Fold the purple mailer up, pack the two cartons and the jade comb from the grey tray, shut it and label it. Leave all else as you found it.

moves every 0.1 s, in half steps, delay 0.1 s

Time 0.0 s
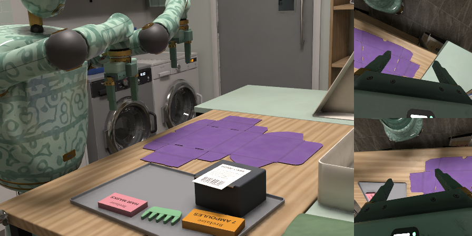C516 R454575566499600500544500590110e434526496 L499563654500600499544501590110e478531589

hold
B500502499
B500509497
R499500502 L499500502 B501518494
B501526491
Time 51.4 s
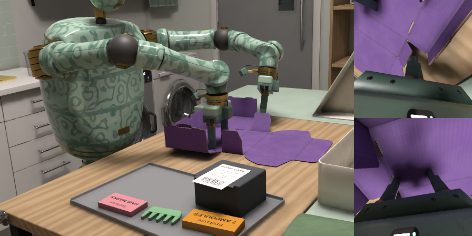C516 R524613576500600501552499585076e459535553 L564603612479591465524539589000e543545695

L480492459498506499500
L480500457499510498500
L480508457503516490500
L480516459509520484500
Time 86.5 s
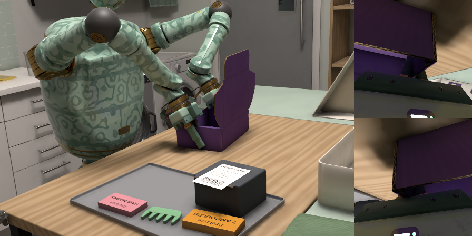C516 R512611568545586475550499587013e448516545 L540608614549583472548501588011e539519681

hold
hold
hold
L500506500
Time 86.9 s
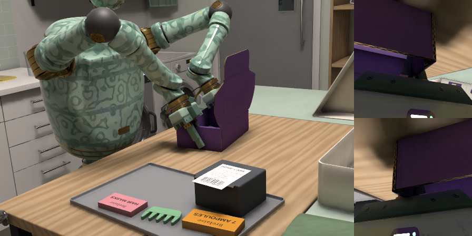C516 R512611567545586475550499587013e448516545 L540608614549583472548501588010e539519681

L500512500
L502518501
L502522501
L500522500
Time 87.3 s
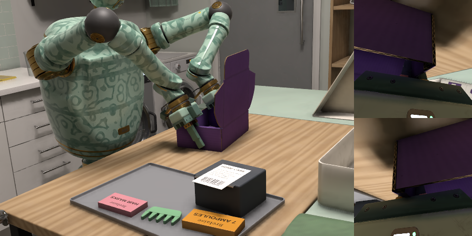C516 R512611567545586475550499587013e448516545 L540609614550582472548501588010e539520680

L500524500
L502524501
L502524499
L504522499497500495500
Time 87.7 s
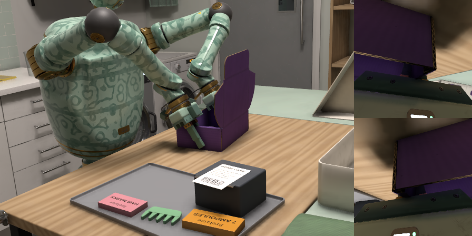C516 R512611567545586475550499587013e448516545 L540610614548584474547501588010e539520680

hold
hold
hold
L505518497497502495510
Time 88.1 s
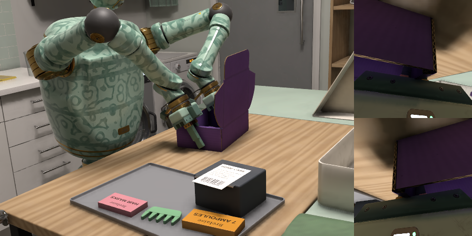C516 R512611567545586475550499587013e448516545 L540611614548584474547501588010e539521680

L505518497497502495504
L504518499
L504518499
hold
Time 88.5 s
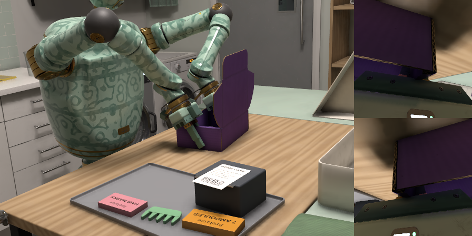C516 R512611567545586475550499587013e448516545 L540611614547584473548502588014e539521681

L504520499
L506522500
hold
L506522500500498492500
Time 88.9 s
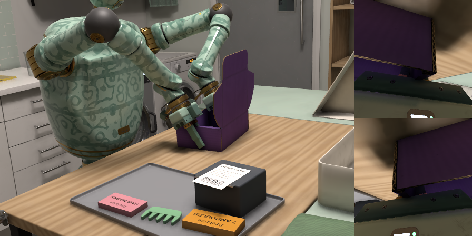C516 R512611567545586475550499587013e448516545 L540611614546584472548502588014e539521681

hold
L506522500
hold
hold
R505498495494498492540 L506522500498498491520
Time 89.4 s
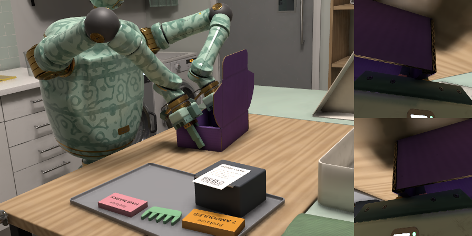C516 R512611567545586475550499587013e448516545 L540611614546585473548502588014e539521681

R507480496492498492540 L506520500
R499442498503500511540e473480484 L504510499
R484408500519502536523e451476466 L504496499
R462400486526508540500e438468462 L500476500504496501500
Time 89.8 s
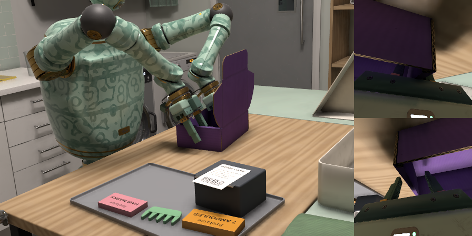C516 R511603567539589476550501587074e445514543 L540611614546585473548502588034e539521681

R446410469525518530500e434466468 L494454500509498511500
R433442440521532514500e422478458 L490440506513498522500e492470531
R427474416518548501500 L489438509516498531500e496482538
R431492403517564492500 L491440512519500536500
